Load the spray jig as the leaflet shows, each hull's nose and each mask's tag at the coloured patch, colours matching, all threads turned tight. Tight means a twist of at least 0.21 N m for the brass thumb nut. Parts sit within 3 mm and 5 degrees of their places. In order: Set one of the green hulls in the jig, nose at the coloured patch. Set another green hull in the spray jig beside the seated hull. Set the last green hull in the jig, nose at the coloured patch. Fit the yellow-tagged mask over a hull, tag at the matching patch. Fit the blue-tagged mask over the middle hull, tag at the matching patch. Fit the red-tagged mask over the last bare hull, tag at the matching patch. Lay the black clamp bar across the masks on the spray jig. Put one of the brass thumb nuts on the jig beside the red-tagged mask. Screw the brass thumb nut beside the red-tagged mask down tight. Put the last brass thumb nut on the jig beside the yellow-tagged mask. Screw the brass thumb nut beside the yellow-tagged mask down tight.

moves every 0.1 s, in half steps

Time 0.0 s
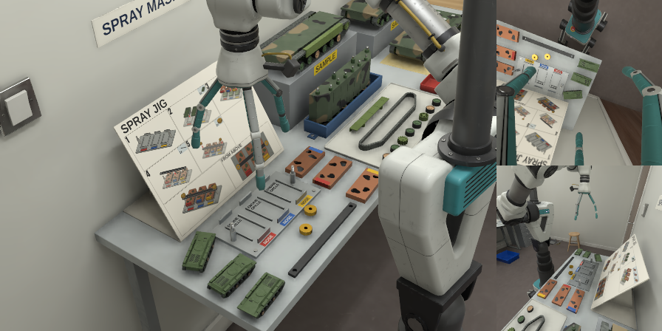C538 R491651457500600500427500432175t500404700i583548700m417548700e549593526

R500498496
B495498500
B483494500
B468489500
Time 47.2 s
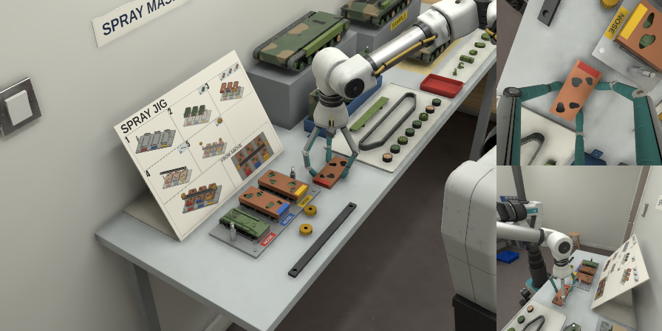C538 R540733544500600500419500559065t500459699i532520699m468520699e626628549

Rt500511498
R500498498t500515498i491491498m509491498
Rt500515498i494490499m506490499
Rt500513498i495489498
Rm505489498
hold
Rt500514498i496489498m504489498
R498492496
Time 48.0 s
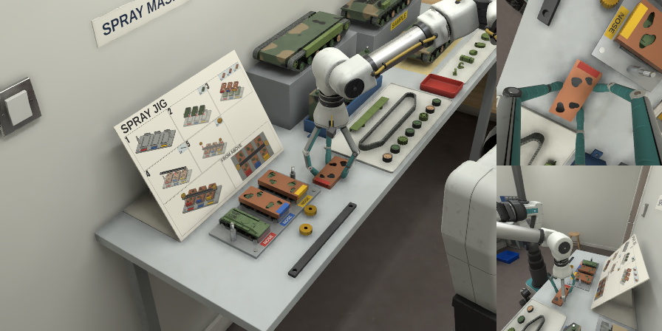C538 R540733544500600500419500559059t500460699i528518699m472518699e626628549

R496484494500498500500i497489498m503489498
R485464485500488502500
R470440470500476500500i498489499m502489499e480468495
R447422448500458500500
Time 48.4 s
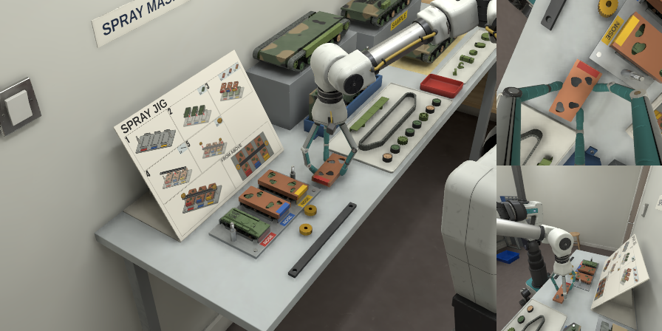C538 R538728542500600500416500554059t500459699i528518699m472518699e625626549

R423414427502440500500
R406426412500426500500e409462484
R396444403500418500500
R395466399500416500500
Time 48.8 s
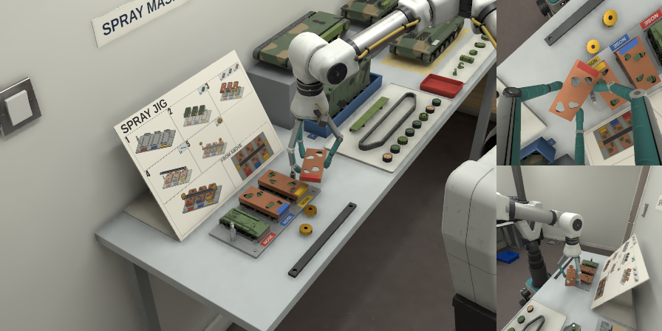C538 R523716529500600500401500517059t500459699i529518699m472518699e610619546

R393482397500414500500e381500474
R393492397500414500500e380506466
R393498397500414500500e378514460
R395500399500414500500e385520456
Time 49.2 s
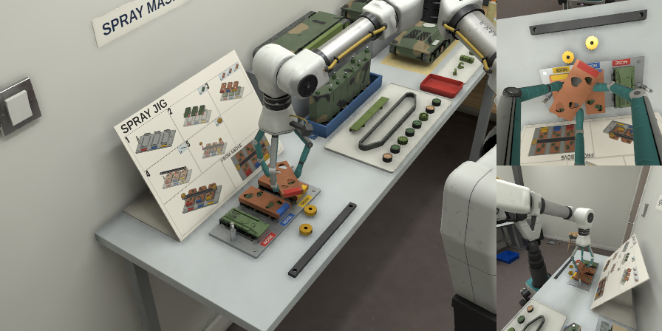C538 R505714511500600500406500466059t500459699i529518699m472518699e589619540

R396504401498416502500e389522450
R406512410498426502500
R423528425500438502500
R445536446500456502500
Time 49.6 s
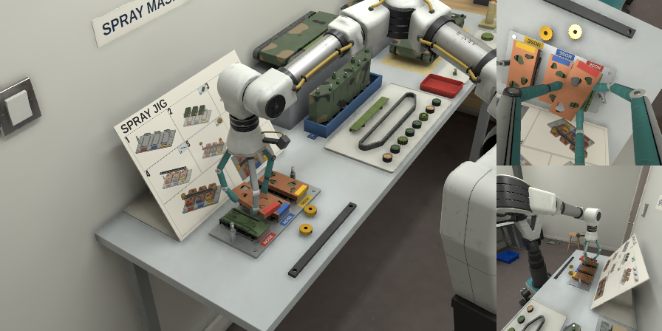C538 R488716496500600499431500428059t500459699i529518699m472518699e570623531

R470534468500474502500
R487524485500488502500
hold
hold
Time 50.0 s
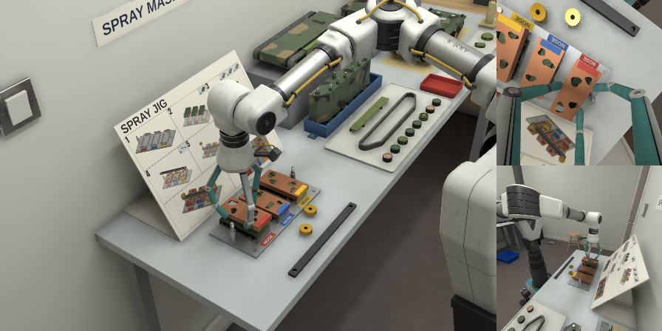C538 R484721492500600499440499420059t500459699i529518699m472518699e566627529

hold
hold
R500506496
R498514496
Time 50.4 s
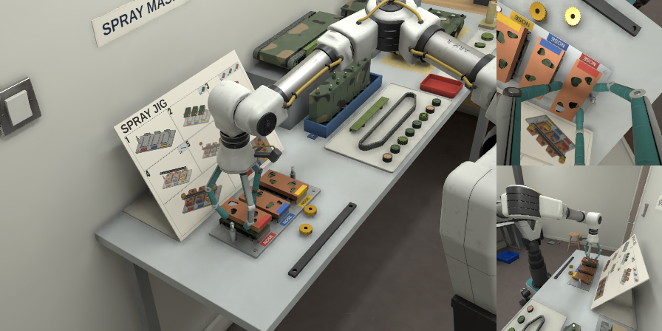C538 R484722492500600499440499420059t500459699i529518699m472518699e566627529

R498520496
R498520496
R500516496
R500512496
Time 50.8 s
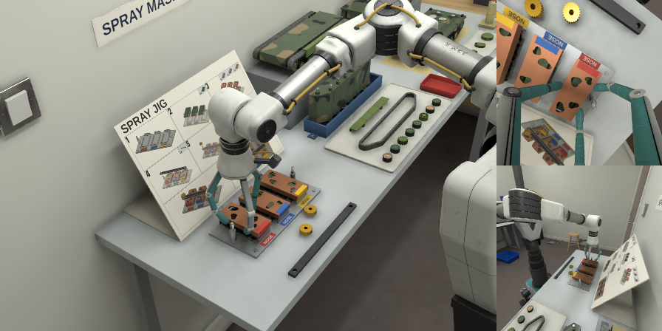C538 R484726492500600499440499420059t500459699i529518699m472518699e565629529

R500508498
R500506498t500511499i498493499m502493499
R500504498t500504500i499497500m500497500
Rt500499500i501500500m499500500
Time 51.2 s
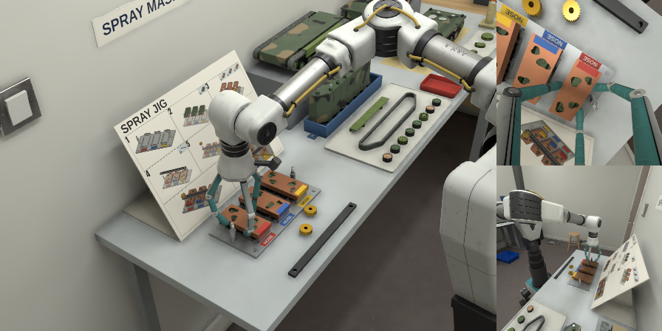C538 R484727492499600499440499420060t500458700i529518699m471518699e565630529

Rt500499500i501501500m499501500
Rt500499500i502501500m498501500
Rt500498500i503501500m497501500
Rt500496500i507503500m493503500
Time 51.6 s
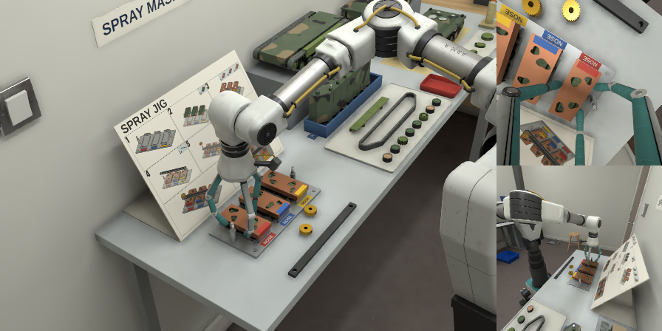C538 R484727492500600499440499420066t500456700i531519699m469520699e565630529

Ri508503500m492503500
Rt500499500
Rt500502500
hold
Rt500502500
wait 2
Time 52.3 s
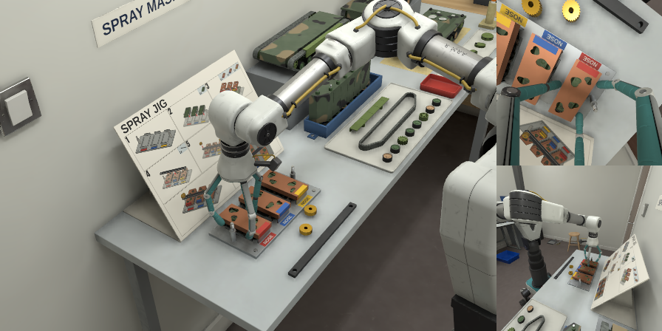C538 R484727492500600499440499420076t500455700i538522699m462522699e565630529

R500488498
R502476498e500484498
R508454499e508470501
R522438499
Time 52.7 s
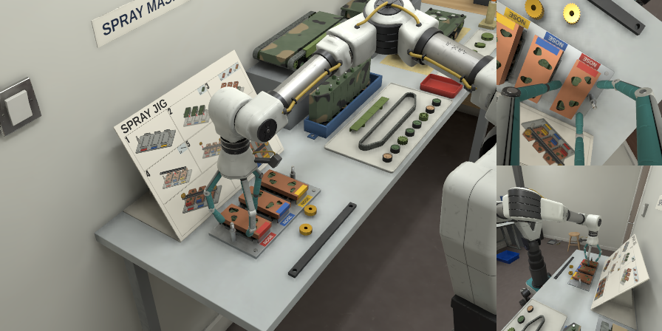C538 R484724492500600499440499420076t500455700i538522699m462522699e566628529

R544432503502502500500
R566440506500506498500
R578460509500506498500
R579478511500506498500
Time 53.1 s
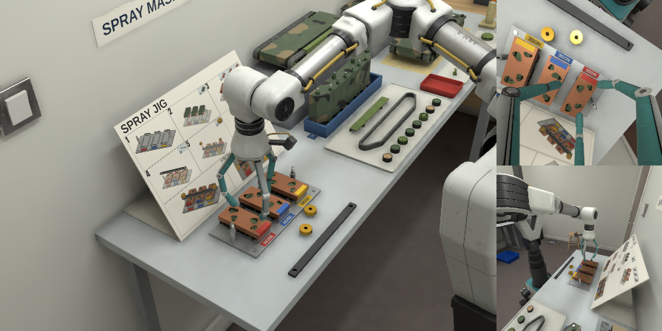C538 R494714493500600500438500422076t500455700i538522699m462522699e574621533

R566492508500506500500e552488526
R546496505
hold
R508500497500500498500
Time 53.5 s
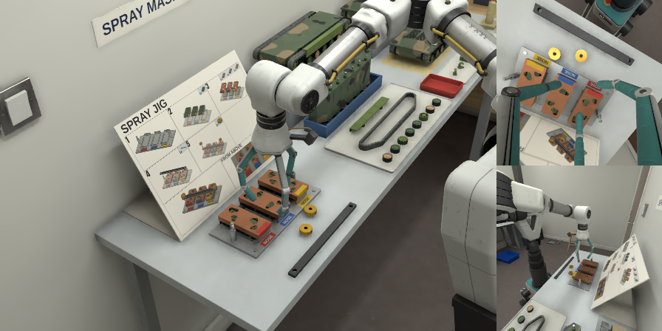C538 R503713495499600500436499423076t500455700i538522699m462522699e582619537

hold
R500498496
hold
hold
R500498498t500497500i503501501m497501501
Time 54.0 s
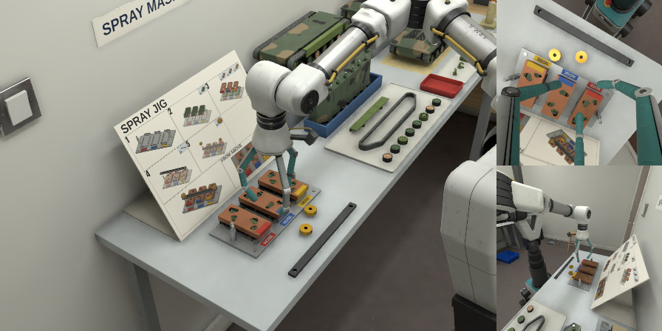C538 R503713495500600500436500423076t500455700i538522699m462522699e582619537

Rt500485502i514508503m486507503
Rt500467503i529517503m471517503
Rt500462501i537521500m463521500
Rt500466497i531518497m469518497
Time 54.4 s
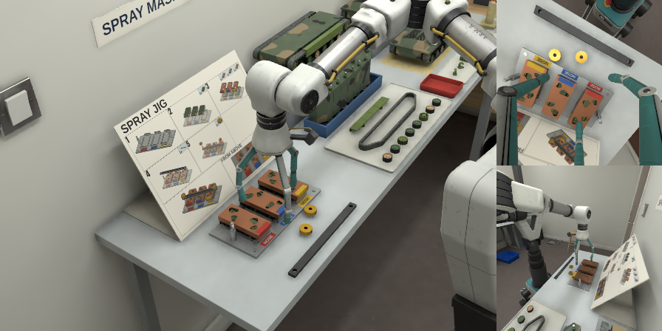C538 R503713495500600500436500423141t500423703i567539703m433538702e582619537

hold
Rt500491498
hold
hold
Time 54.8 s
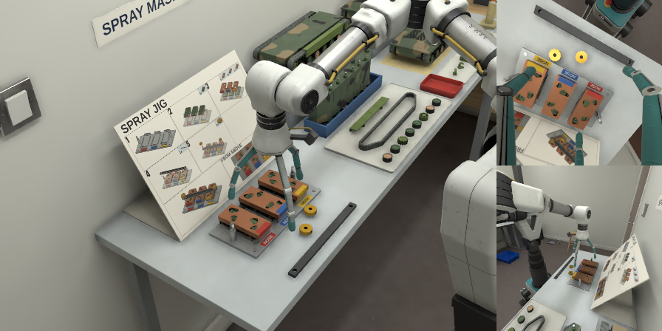C538 R503713495500600500436500423175t500403699i584548699m416548699e582619537

R512498499
R528498502
R560498508
R587498512
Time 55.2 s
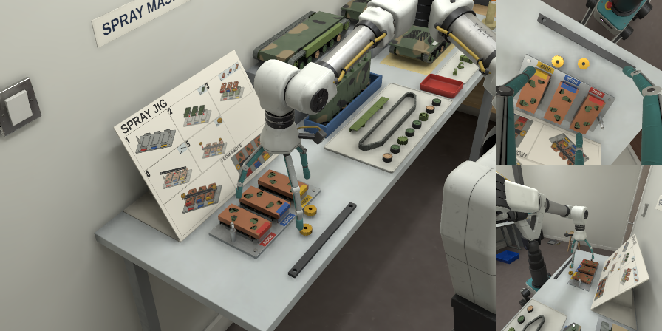C538 R509713496500600500436500423175t500403699i584548699m416548699e586619539

R617498516e604494535
R635500517e622494534
R643510520e630504531
R639526517e632520529
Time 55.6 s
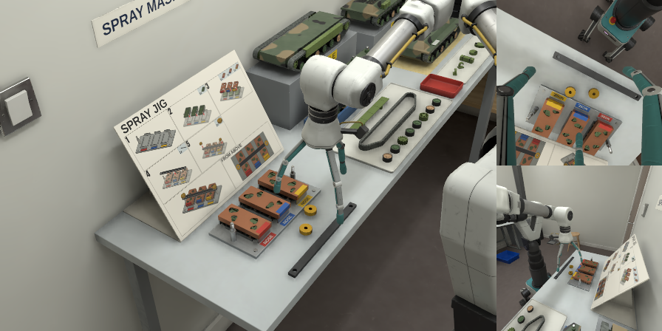C538 R532714500499600500436500423175t500403699i584548699m416548699e606618545

R617542514
R592552508
R558550504
R530536502
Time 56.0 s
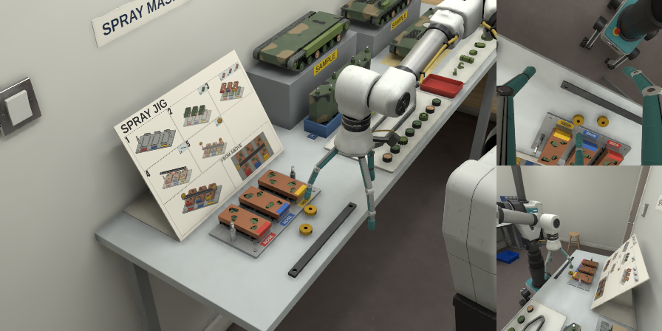C538 R547723502500600500436499423175t500403699i584548699m416548699e621624548

R512518499
hold
R500500498
hold
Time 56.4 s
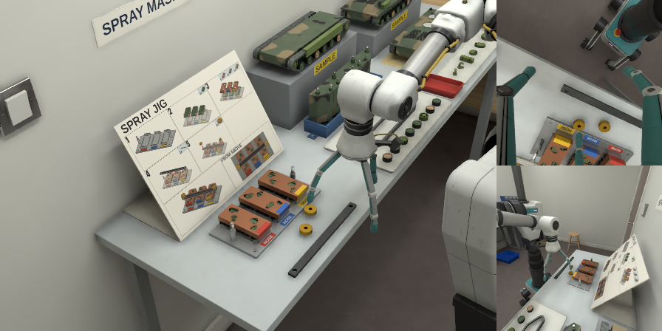C538 R548724502500600500436500423175t500403699i584548699m416548699e622626549

hold
hold
R498498498500500494500
R496498498499500488500
R494504498497500486500
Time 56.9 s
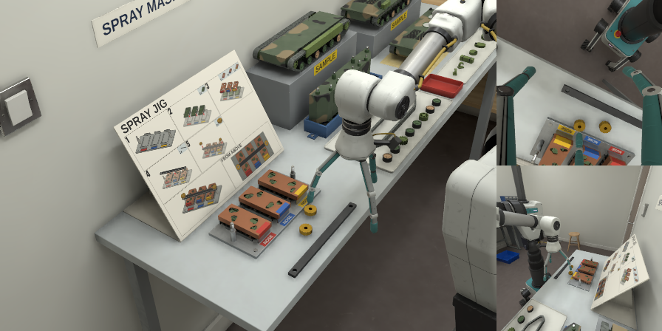C538 R548724502503600500436502423175t500403699i584548699m416548699e620625548

R494512498497500488500
R498518498499500492500
R500516498
R500512498
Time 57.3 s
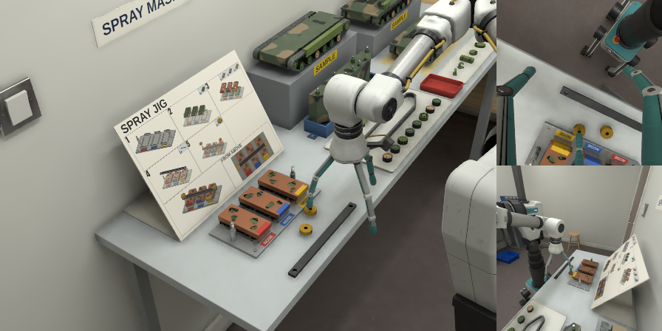C538 R548727502509600498436504423175t500403699i584548699m416548699e616626548

R500506498
R504504502
R508500507
R515500517
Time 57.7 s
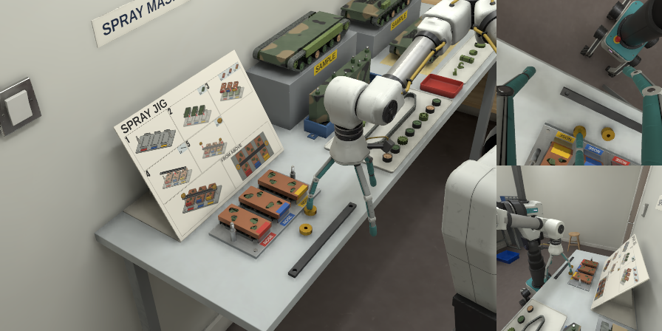C538 R548728503508600498436504423175t500403699i584548699m416550699e617627549

R522500528e542498503
R532500538m501498501
R537498545
R539498547m502497501
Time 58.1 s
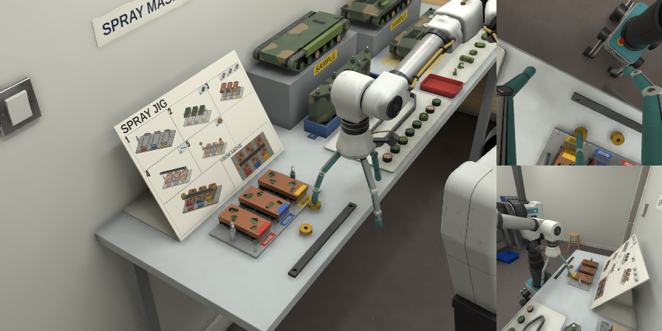C538 R553728509508600498436504423175t500403699i584548699m415550699e625627549

R539498547
R539500547m502497501
R539500547m502497501
R535498544
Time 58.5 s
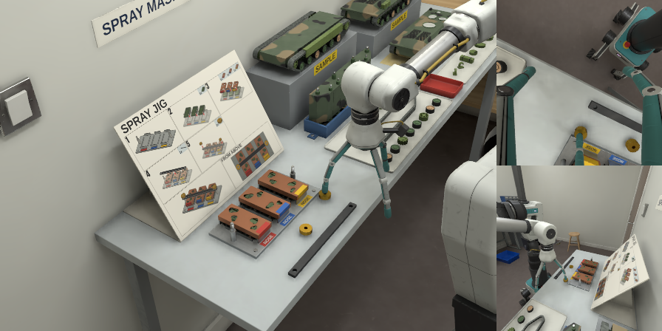C538 R559728518508600498436504423175t500403699i584548699m416549699e636628549

R531498540m502496502
R522498530e530498494
R515498517e518496495
R506498506e510500499
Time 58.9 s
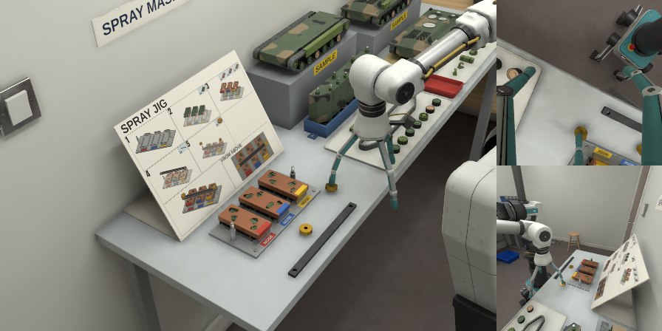C538 R564728524508600498436504423175t500403699i584548699m415547700e643629548

R500494498m503498501e504502500
R500490494501500508500e524504496
R502486494503500516500m503499501
R502488494503500516500m500502499
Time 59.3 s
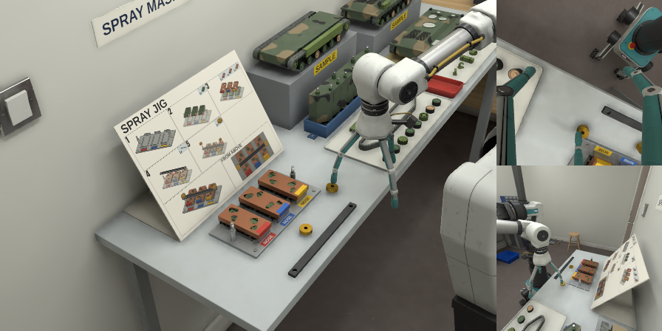C538 R564727524504600499436502423175t500403699i584548699m418545701e646629547

Rm499502499
Rm498502499
R498498498
hold
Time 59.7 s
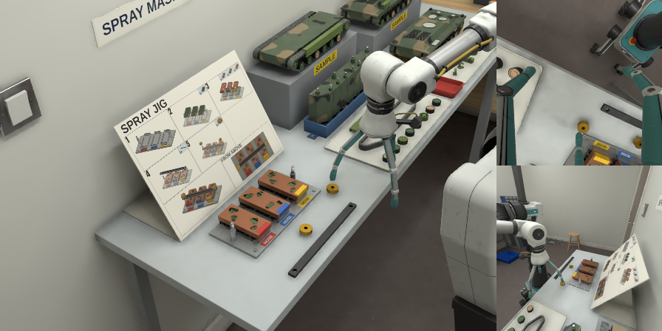C538 R564726524500600500436500423175t500403699i584548699m416548700e649630546

hold
R496498494502504500500t500506500i495497500m505498500
R493498489502510500500t500512500i490494500m510495500
R487498483500518500500t500512500i490494500m510494500
R480498475500526500500t500512500i490494500m509494500
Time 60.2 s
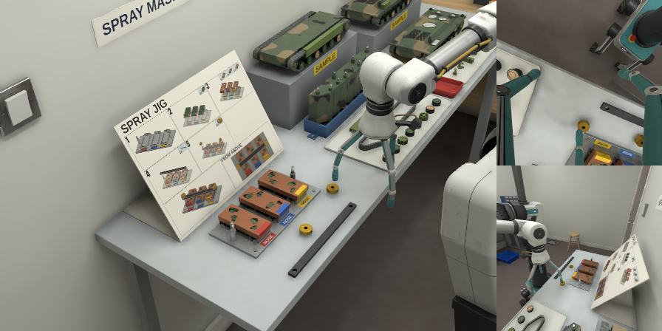C538 R563726523500600500432500426158t500415699i574543700m426543700e648630547

R472498468500534500500t500512500i490494500m510494500
R468498462500540500500t500512500i490494500m510495500
R465498460500542500500t500512500i490494500m510495500
R465498460500544500500t500512500i490494500m510495500
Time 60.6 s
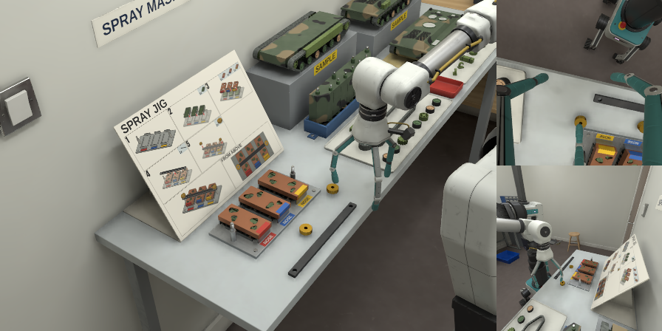C538 R558726517500600500418500443129t500430699i562535700m438536700e640629548

R465498460500544500500t500512500i490494500m510494500e448488505
R465496460500544500500t500512500i490494500m510494500
R465498460500544500500t500512500i490494500m510494500
R467498460500544500500t500512500i490494500m510494500
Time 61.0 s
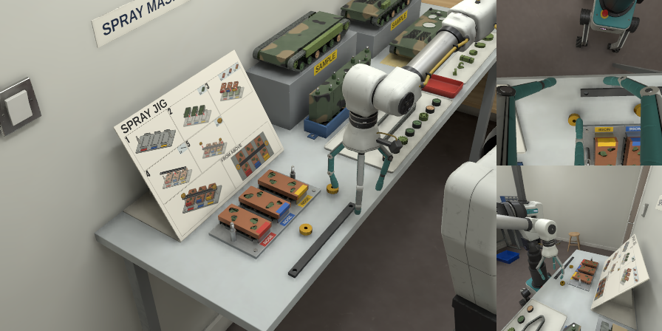C538 R552726510500600500406501467099t500446699i549528700m451529700e630626549

R467498460500544500500t500512498i490494500m510494500
R465498460500544500500t500512487i490494495m510494497
R465498460500544500500t500512478i489494485m510494487
R465498460500544500500t500512472i490494475m510494477
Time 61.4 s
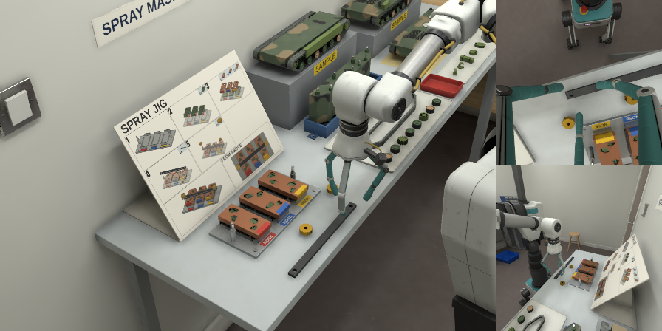C538 R546726504501600500400501492065t500463686i534519693m465520695e620626549

R465498460500544502500t500510481i490495474m510494472e450496495
R465498458500544502500t500504491i493496483m508495481
R467498460500544500500t500502498i497499493m503499491
R467496460500544500500t500501500i501501499m499501498
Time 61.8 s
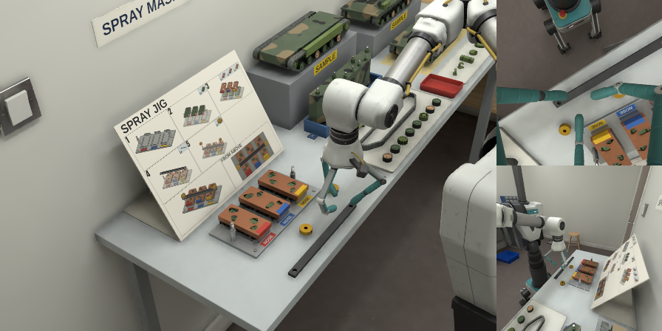C538 R540726497501600500402500519042t500472668i523514668m476514668e610625548

R467498460500544500500i499500500m501500500
R465498460500542502500i499499500
R465500460500542502500
R466504462500540500500
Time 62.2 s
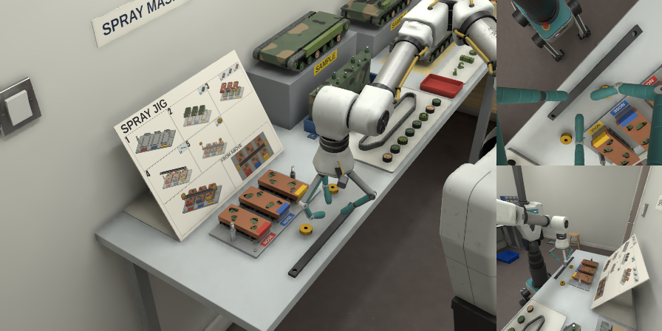C538 R534726491500600500410500543041t500474668i523513668m477514668e601626546

R472516468500536500500e460506491
R478528474500528500500
R487532483500518500500
R495528490
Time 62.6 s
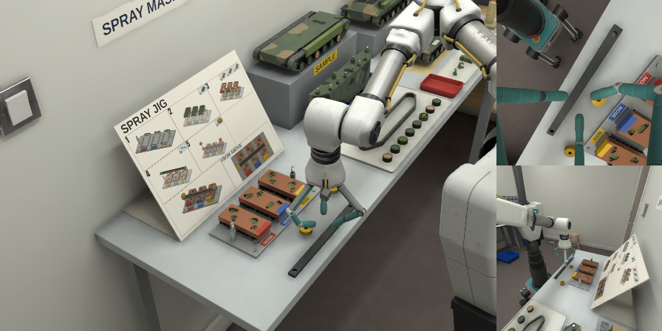C538 R530730486501600500419501559040t500474668i523513668m477514668e593627544

R496516494
hold
R500502496
hold
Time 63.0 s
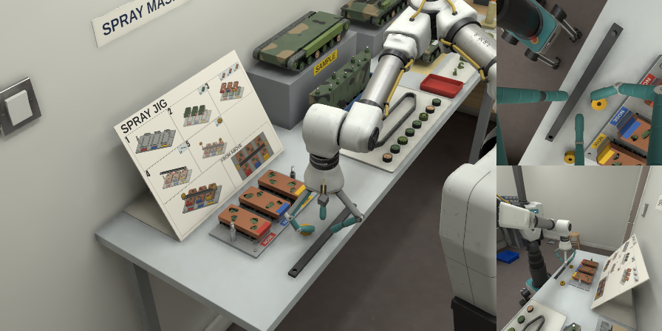C538 R530733486501600500420501560040t500474668i523513668m477514668e592629544

hold
R500498498
R500504498
R500518498500500502500
R500530498
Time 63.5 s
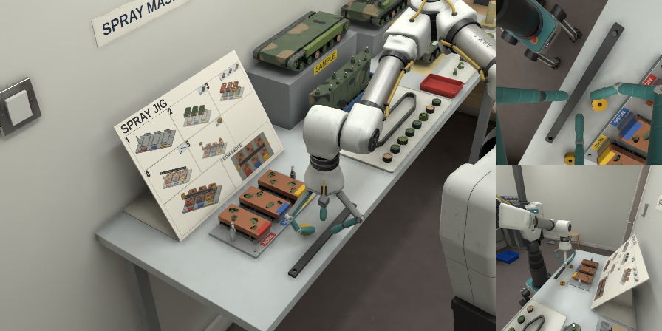C538 R530734486500600500420500560040t500474668i523513668m477514668e592630544

R500540498
R498536498t500506500i495497500m505497500
R500530496t500511500i490494500m510494500
R500518498t500512500i489494500m510494500
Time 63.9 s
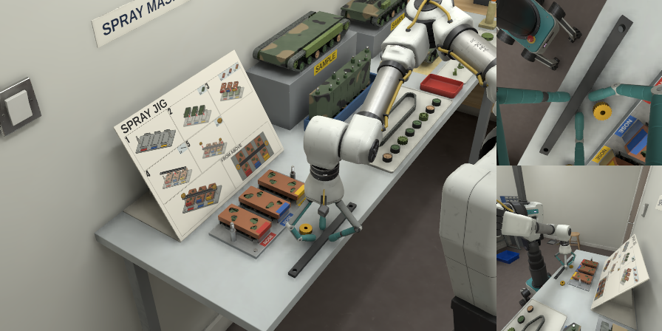C538 R529740486500600500420500560029t500480668i518511668m482511668e592635544

R500510498t500502499i498499499m502498499
Rt500502497i498498497m502498497
Rt500505496i497496496m504496496
Ri496495497
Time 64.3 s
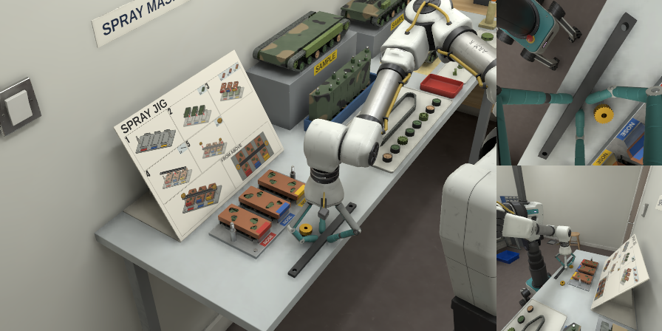C538 R530742486500600500420500560021t500482666i514509666m487509666e591636544

Rt500506498i496495498m504495498
hold
hold
R500490498
R498476498
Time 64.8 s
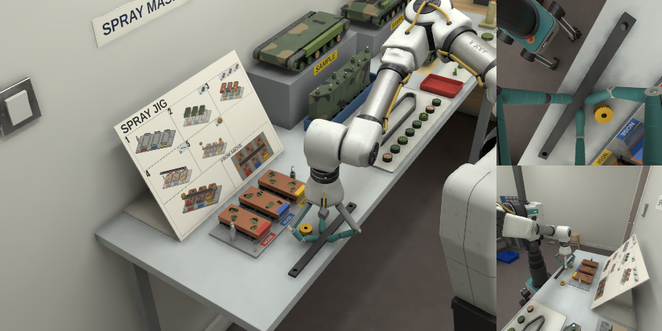C538 R530742486500600500420500560020t500482666i513509666m488509666e591636544

R492452503
R481432511e510452497
R464424526i498495498m501495498
R443428540
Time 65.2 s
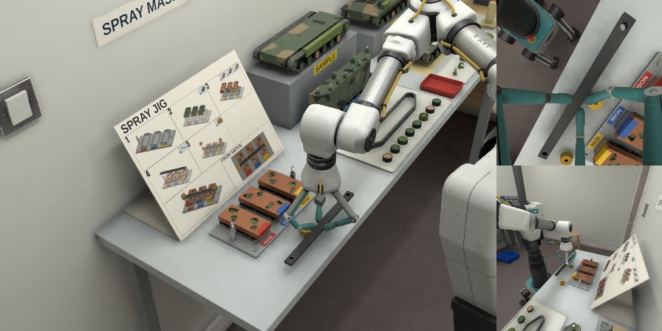C538 R527732488500600500420500560020t500482667i512509666m488509666e593629544

R424446553
R414466562
R407484568e467502488
R407492568t500507497i499494498e461506485
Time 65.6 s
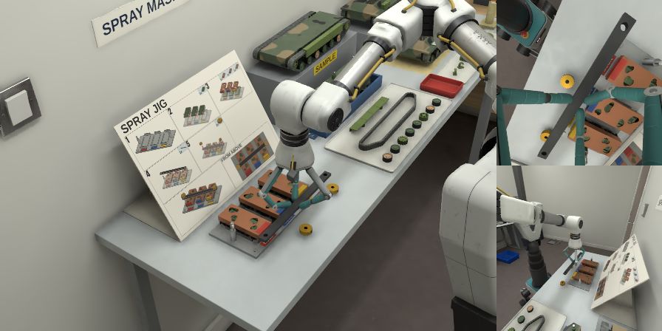C538 R513725498500600499420501560020t500482667i512509666m488509666e589626542

R414496564
R424496557
R443498542
R462498528m500494499
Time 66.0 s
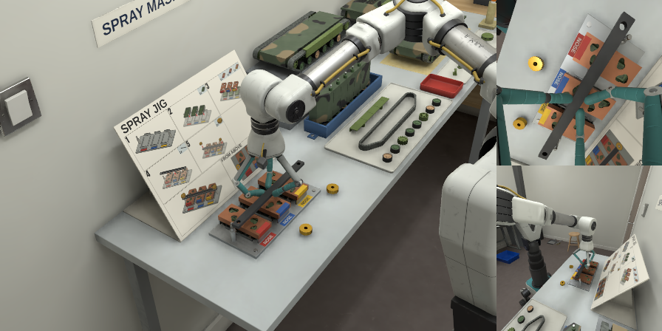C538 R499725509500600499420501560020t500482667i512509666m488509666e582628539

R481498513
R492496503
Ri500494499
hold
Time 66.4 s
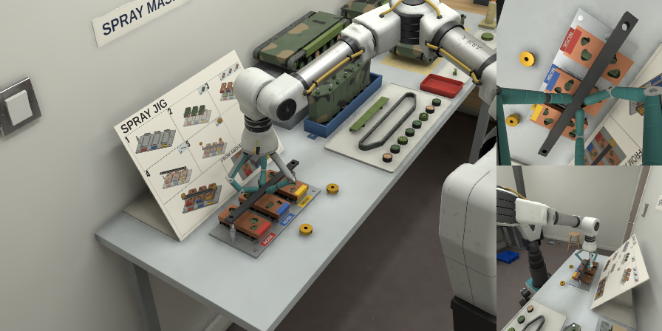C538 R496725510500600500420500560020t500482667i512508666m488508667e581629539

hold
R500500498504500498500
R500502498
R498504498504500496500
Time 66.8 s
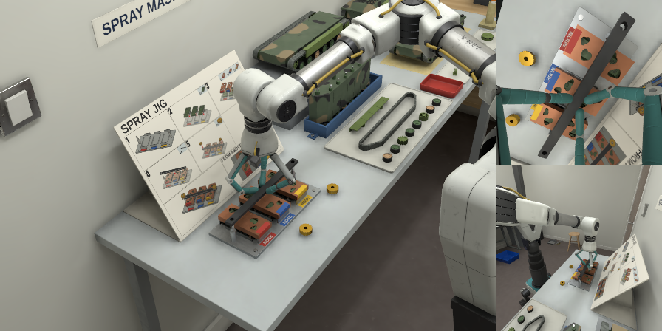C538 R496726511501600501420500560020t500482667i513508667m488508667e580629538

R498506498
R500506498
R500506498
R500506498
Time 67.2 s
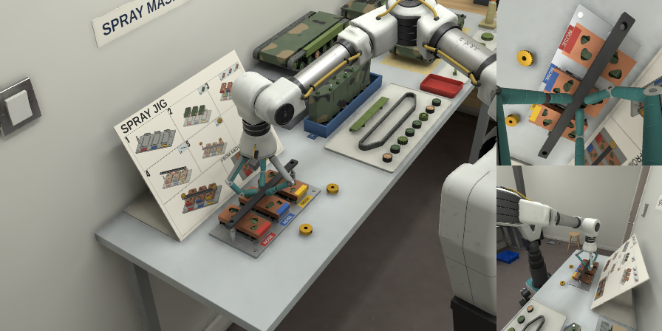C538 R496727511502600502420500560020t500482667i513508667m488508667e579629538

R500506498
hold
hold
hold
R500504496
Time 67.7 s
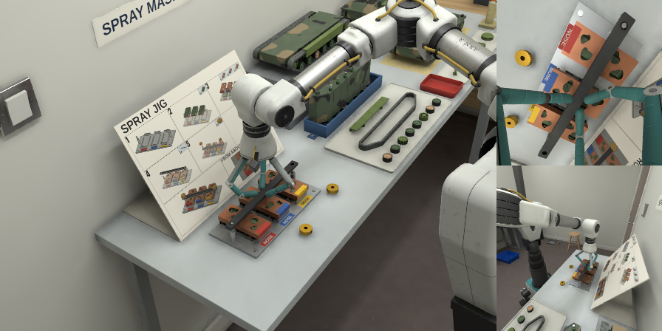C538 R496728511502600502420500560020t500482667i513508667m488508667e579630538

R500510496
R500516496
R500516498
R500512498
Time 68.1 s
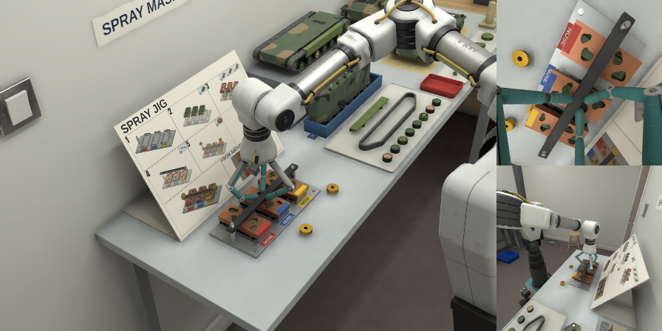C538 R496731511502600502420500560020t500482667i513508667m488508667e579632538

R500508498t500505497i500496498m500496498e500502500
Rt500502499i500499499m500499499
Rt500499500i501500500m499500500
Rt500499500i501501500m499501500
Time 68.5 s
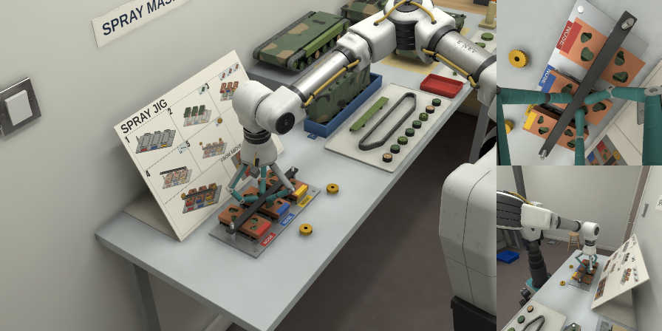C538 R496732511502600502420500560021t500481667i513509666m487509666e578632538

Rt500498500i502501500m498501500
Rt500498500i503501500m497501500
Rt500495500i506503501m494503501
Rt500496500i506503501m494503501
